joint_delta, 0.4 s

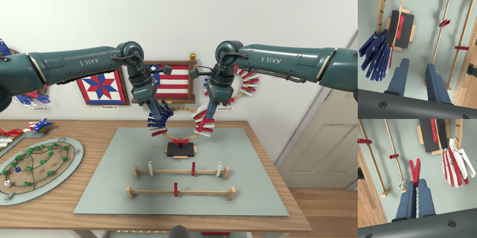R joints 107 25 -104 75 -68 82 -43, 546 -108 1134, 0 14 -99, 100 -1 0, 6. L joints 104 25 -100 74 -65 77 -44, 551 75 1137, 1 -30 -96, -100 0 -1, 28. Torso joints 491. Base. Camera 116 0 1434, 80 0 -60, 0 -100 0

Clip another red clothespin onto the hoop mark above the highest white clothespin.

R474422567223561555335494 L486526459704425414660500 B500500500
